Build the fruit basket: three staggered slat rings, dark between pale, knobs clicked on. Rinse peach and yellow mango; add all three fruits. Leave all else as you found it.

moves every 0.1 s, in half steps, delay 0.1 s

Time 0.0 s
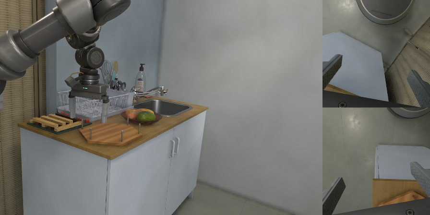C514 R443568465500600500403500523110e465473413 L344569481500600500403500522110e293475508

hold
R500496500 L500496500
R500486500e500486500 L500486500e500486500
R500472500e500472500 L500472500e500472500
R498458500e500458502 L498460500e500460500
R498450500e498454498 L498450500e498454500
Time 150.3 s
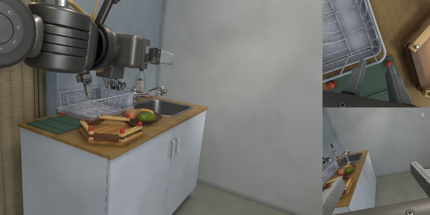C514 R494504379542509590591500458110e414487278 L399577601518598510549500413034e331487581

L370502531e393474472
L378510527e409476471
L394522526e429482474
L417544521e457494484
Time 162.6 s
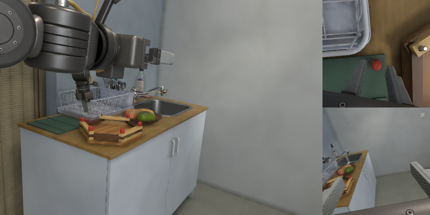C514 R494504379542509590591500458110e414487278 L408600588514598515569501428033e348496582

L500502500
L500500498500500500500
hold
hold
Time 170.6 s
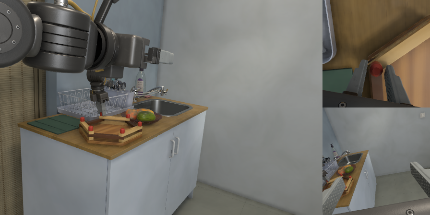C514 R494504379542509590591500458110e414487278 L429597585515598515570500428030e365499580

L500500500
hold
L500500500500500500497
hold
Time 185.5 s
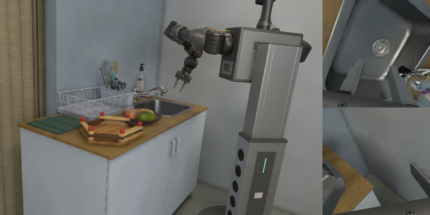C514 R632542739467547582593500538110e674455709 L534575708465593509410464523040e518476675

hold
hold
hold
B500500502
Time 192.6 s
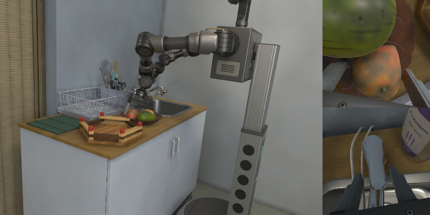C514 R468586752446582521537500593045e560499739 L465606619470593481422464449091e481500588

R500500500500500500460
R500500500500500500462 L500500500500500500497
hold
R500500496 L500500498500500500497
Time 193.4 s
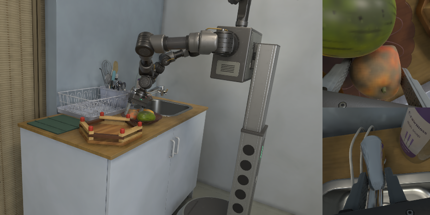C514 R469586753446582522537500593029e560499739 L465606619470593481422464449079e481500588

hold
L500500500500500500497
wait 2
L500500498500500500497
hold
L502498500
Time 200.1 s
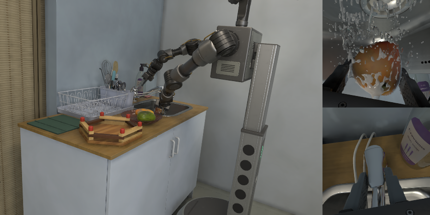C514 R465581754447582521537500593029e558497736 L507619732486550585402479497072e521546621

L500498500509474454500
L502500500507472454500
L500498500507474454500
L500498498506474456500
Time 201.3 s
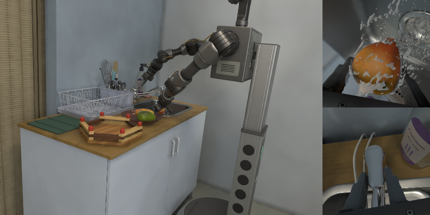C514 R465581754447582521537500593029e558497736 L507619732486550585425552458072e526553618

hold
L500498500500504506500
L500498498499506510500
L500498498497510518500
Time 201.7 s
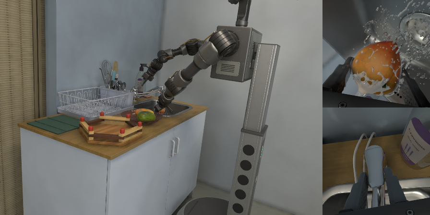C514 R465581754447582521537500593029e558497736 L507619732487550586424550459072e526553618

L500498498497514522500
L500498500496518530500
L498498500496520534500
R498498496 L500498498494522538500
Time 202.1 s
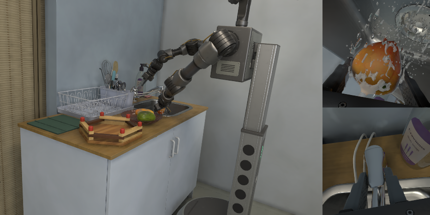C514 R465581754447582521537500593029e558497736 L507619732487550586412533467072e525552618

R500502496 L500498498494522540500
R506508492 L500498498494524544500
R513516491 L500498500494524542500
R517522489 L500498498496516528500
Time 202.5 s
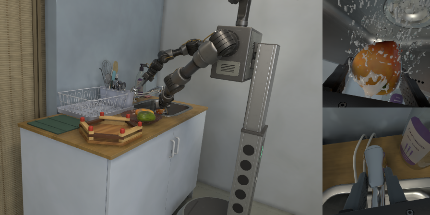C514 R466582754446581522538500593029e559497738 L507619732486550585402505481072e523550619

R515524489 L500498500499508512500
R511522491
R508522492
R508520492
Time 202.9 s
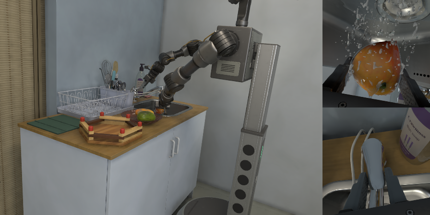C514 R468585753446581522538500593029e560499739 L507619732487550586401500485072e523549620

R506520492
hold
hold
hold
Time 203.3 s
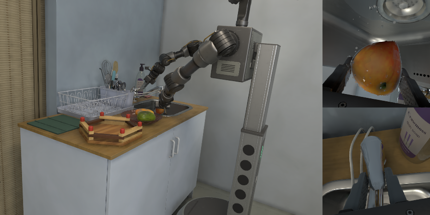C514 R469586753445581522538500593029e561499739 L507619732487550586401500485072e523549620

R504514494 L500502492494500500500
L503502480488500497500e469486488
R504512494 L504504462478500497500e449476477
R504510494 L507504444470500494500e437468472
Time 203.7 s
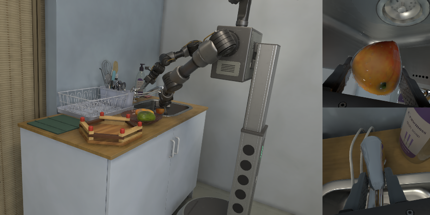C514 R469586753445581522538500593029e561499739 L508619728487557581401500485072e518547617

L508496432460500494500e437460472
L510484426456500494500e443452481
L510468430460500494500e449448487
L509454438466500494500
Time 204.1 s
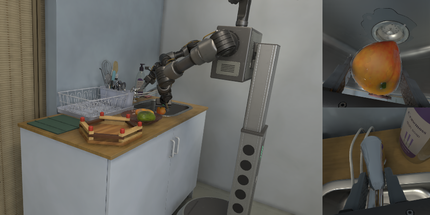C514 R469586753445581522538500593029e561499739 L510617715490576564401500484072e506538613

L503436448476500497500
L501426454484502499500
L489426445490502499500
L476430429490502499500e449452453
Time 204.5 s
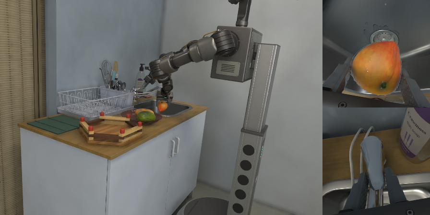C514 R469586753445581522538500593029e561499739 L510603704491584554401499485072e498530608

L461436406488504501500e441446437
L452442389488506503500e442446423
L447446379488506505500e447446413
L445446377488504505500e453444409
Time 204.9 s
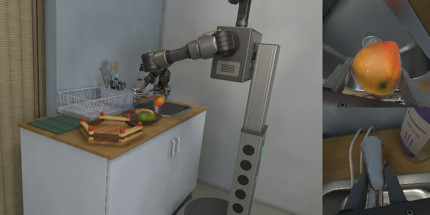C514 R469586753445581522538500593029e561499739 L503593687490587549401496488072e489522598

L445452375486506505500
L445462375486506505500
L443472373486506505500
L441478369486506507500
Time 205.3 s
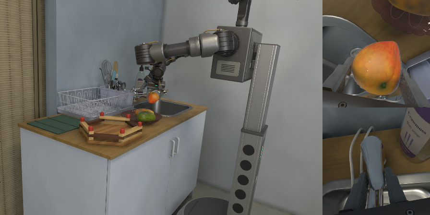C514 R469586753446581522538500593029e561499739 L493584662488590541401491492072e481512579

L441488367486506507500e490464389
L439492366486506507500e498466390
L439496364486508507500e506470388
L441494369488508507500e514476387
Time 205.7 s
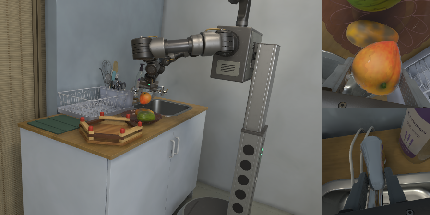C514 R469586753446581522538500593029e561499739 L481582636485593533401485497072e479505557

L441496367487508509500e522480389
L441494367487506509500e528478393
L441496367485508509500e532478400
L439494368487508509500e537478406
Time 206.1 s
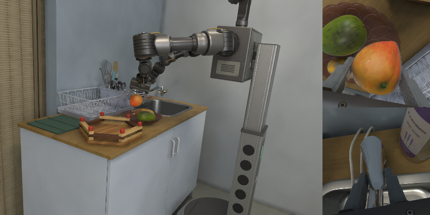C514 R469586753446581522538500593029e561499740 L470581610481595526402479504072e483501535

L439494366487508509500
L441494369487508509500
L441494367487508511500
L441494369487508511500
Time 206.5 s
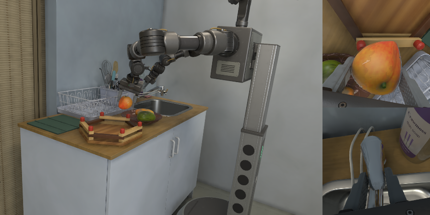C514 R469586753446581522538500593029e561499740 L457580580476595518405473513072e494497512

L441494369489508511500
L441494371489508511500
L443496375489508511500
L446498383489508511500
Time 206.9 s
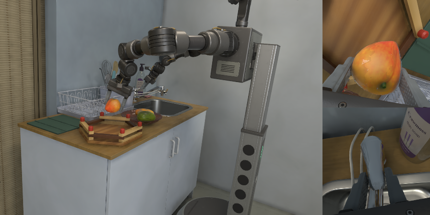C514 R469586753446581522538500593029e561499740 L445579554469594513408467521072e503495500

L457510405491506510500e523492475
L470522432494504508500
L484526465
L495522484
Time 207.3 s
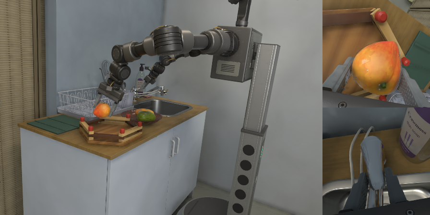C514 R469586753446581522538500593029e561499740 L439582539466593510410464525072e507495497

L498512498
hold
hold
hold
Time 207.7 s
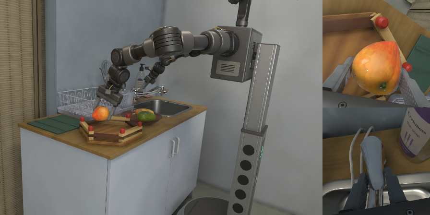C514 R469586753446581522538500593029e561499740 L438584539465593510410464525072e507495497

L502500506
L503506510
L503524510
L504542506
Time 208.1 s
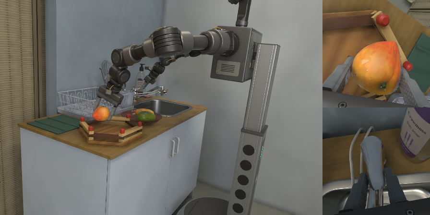C514 R469586753446581522538500593029e561499740 L439585540465593510410464525072e507495497

L502556504
L502560502
L500552500
L500540498
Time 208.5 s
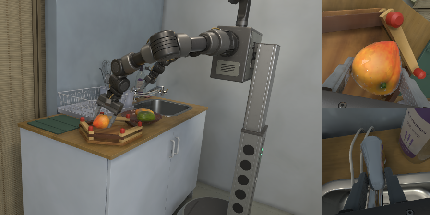C514 R469586753446581522538500593029e561499740 L439596541465593510410464525072e505499500

L500524500
L502512500
L502504500
hold
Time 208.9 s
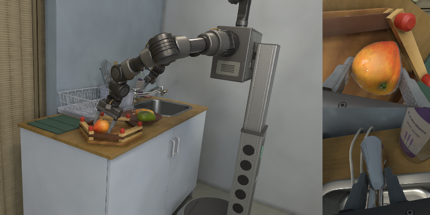C514 R469586753446581522538500593029e561499740 L439601541465593510410464525072e503502501

hold
hold
L500500500
L500504500
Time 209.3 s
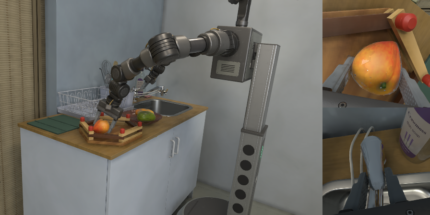C514 R469586753446581522538500593029e561499740 L439601541465593510410464525072e503502501

L500510500
L500512500
L500512500
L500510500
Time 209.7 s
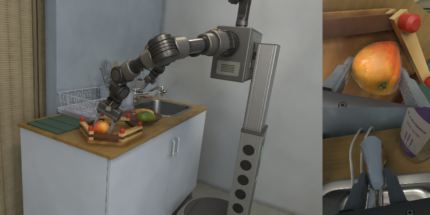C514 R469586753446581522538500593029e561499740 L439603541465593510410464525072e503503502

R500500500500500500500 L500498500
hold
hold
hold
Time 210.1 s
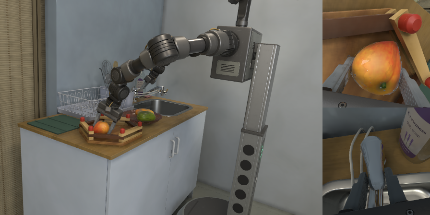C514 R469586753445581522538500593029e561499740 L439603541465593510410464525072e503503502

hold
hold
hold
hold
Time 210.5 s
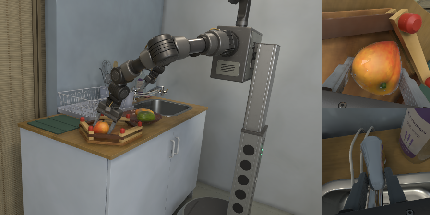C514 R469586753445581522538500593029e561499740 L439603541465593510410464525072e503503502

L502500500500500500517
hold
hold
hold
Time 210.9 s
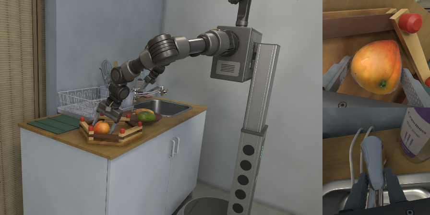C514 R469586753446581522538500593029e561499740 L439603541465593510410464525088e503503502

hold
L500500500
L502494500
L506484498
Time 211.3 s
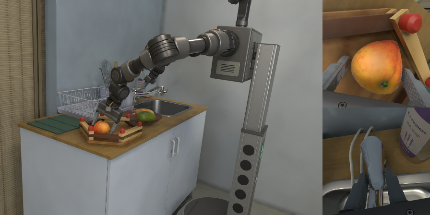C514 R469586753446581522538500593029e561499740 L439603541465593510410464525089e503503502

L514464497
L522440493
L530428502500504500500
L535432522498512496500
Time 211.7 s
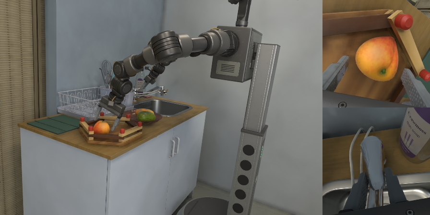C514 R469586753446581522538500593029e561499740 L443593540465593510410464526089e508498496

L539450552496520494500
L541472586497530490500
L546490611495540488500
L547498627495544488500e442506563
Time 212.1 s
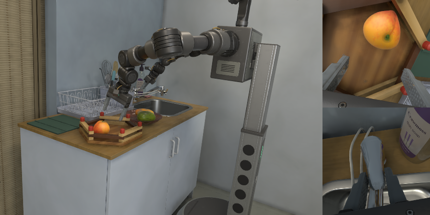C514 R469586753446581522538500593029e561499740 L451586555473595514415469543089e504497500

L547500629493546490500e436504579
L549500629491546489500
L549500627491546489500
L549500627491546489500
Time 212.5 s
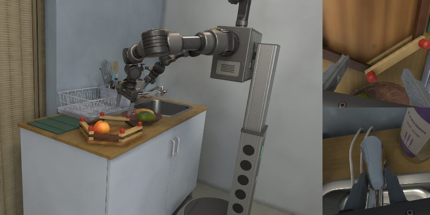C514 R469586753446581522538500593029e561499740 L460586577483597515429477567089e495498511

L547500627491546489500
L547500629488546491500
L549500629488546493500e454496642
L549500627488546495500e464482648
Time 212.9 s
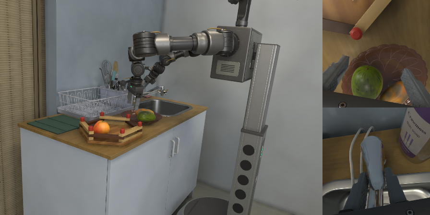C514 R469586753446581522538500593029e561499740 L470586606494599511456488589089e481499541

L545500623488544495500e475478653
L543502621488544495500e487468656
L540510608488540497500e500478646
L531518588490532499500e507494623
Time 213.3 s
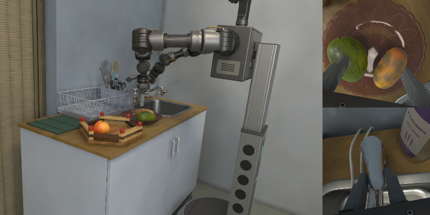C514 R469586753446581522538500593029e561499739 L479587630499600503484497599089e478494572

L523524561494522500500e511508583
L512524533496512500500
L505516514500506500500
hold
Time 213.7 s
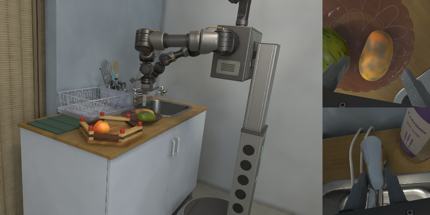C514 R469586753446581522538500593029e561499739 L482591638500600500495500600089e480496584

hold
hold
L500506500500500500497
L498516500
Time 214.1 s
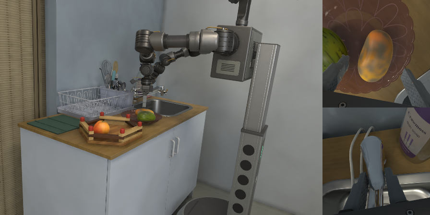C514 R469586753446581522538500593029e561499739 L482592639500600500496500600089e480497584

L498534498
L498546498500500500497
L498554498
L498554500500500500497
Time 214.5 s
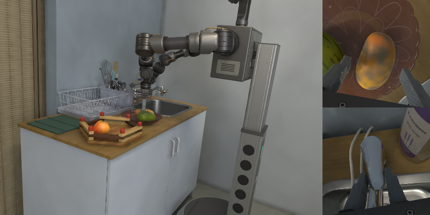C514 R469586753446581522538500593029e561499739 L482599638500600500496500600083e480500585

L498546500
L500534500
L500524500
L500516500
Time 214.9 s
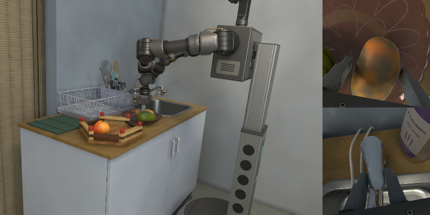C514 R469586753446581522538500593029e561499739 L481607638500600500496500600080e482507586

hold
hold
L500500500
hold
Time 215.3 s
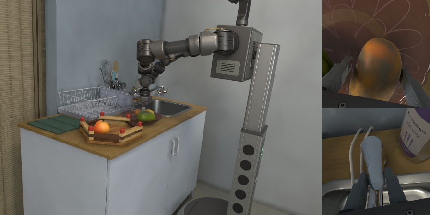C514 R469586753446581522538500593029e561499739 L481609638500600500496500600080e482508586

hold
L500500500500500500497
hold
hold
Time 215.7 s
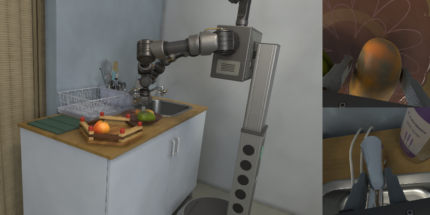C514 R469586753446581522538500593029e561499739 L481609638500600500496500600077e482508586

L500500500500500500497
hold
L500500500500500500497
hold
